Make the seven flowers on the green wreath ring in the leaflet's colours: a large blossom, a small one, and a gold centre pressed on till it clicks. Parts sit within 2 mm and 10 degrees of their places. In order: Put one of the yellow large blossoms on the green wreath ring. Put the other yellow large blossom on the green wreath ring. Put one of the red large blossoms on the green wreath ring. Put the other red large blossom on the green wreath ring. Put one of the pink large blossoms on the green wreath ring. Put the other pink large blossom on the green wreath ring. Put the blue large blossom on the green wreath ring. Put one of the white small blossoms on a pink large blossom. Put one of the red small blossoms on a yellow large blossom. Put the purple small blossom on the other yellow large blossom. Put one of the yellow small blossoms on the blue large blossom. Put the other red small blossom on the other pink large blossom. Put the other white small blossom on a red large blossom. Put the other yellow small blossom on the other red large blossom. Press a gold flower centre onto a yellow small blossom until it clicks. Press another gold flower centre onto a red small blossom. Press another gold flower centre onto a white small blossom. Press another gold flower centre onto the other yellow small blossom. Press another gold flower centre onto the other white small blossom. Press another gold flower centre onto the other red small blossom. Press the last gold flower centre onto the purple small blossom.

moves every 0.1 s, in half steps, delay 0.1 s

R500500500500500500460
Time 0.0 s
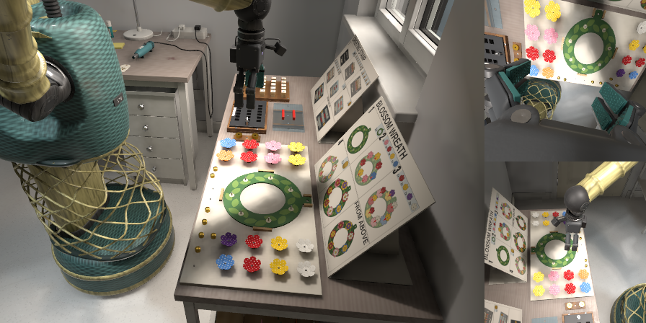C538 R505603455500600500478501402112e400509410

R505502504500492500460
R511506510500480500460
R523514519500470500467
R536522527500468500500
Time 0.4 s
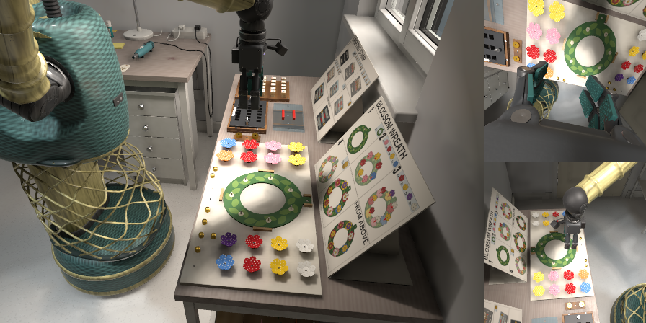C538 R507604456500600501487501401065e402510410

R549534538500468500500
R561540550500468500500e574536521
R568546554500470500500e582542527
R571552555502470499500e583544531
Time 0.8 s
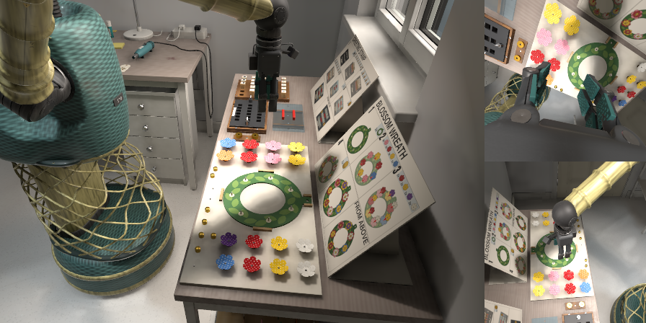C538 R518612465500600500511500401061e415516413

R569556556502468499500e580548535
R566560554501468497500e578552535
R564566550501470497500e575554534
R560574548501470497500e572556533
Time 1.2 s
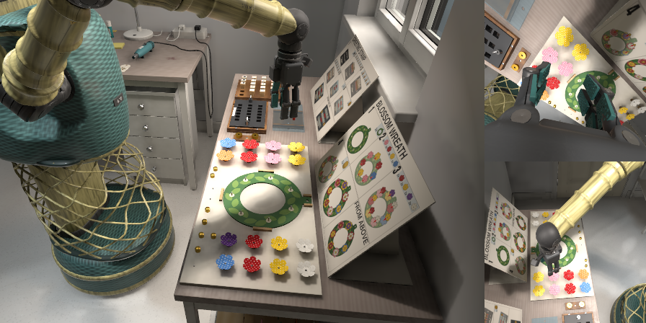C538 R535626477499600500536501407061e436529422

R552580543502468499500e564560529
R543584535500468500500e559562523
R532580525499470498500e546556514
R522572517501470497500
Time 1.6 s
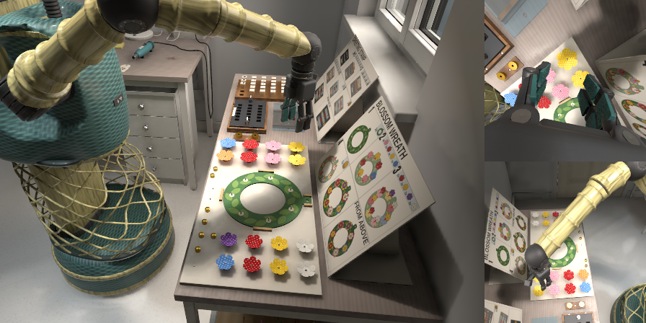C538 R544641484499600500555501416061e447539427

R513562511501468497500
R505552504502468499500
R502536503502470499500
R500522500499474498500
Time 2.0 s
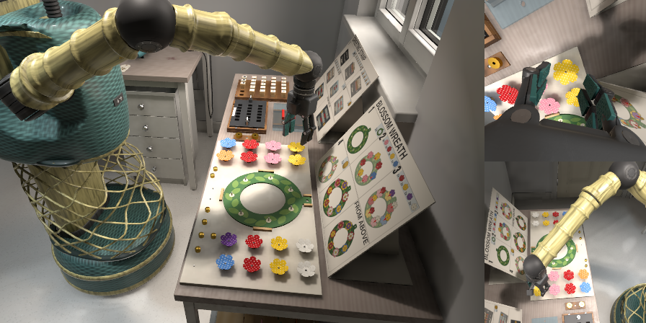C538 R546655486499600501575501434061e454550427

R500512500499480498500
R498506501500488500500
R500502500500494500500
hold
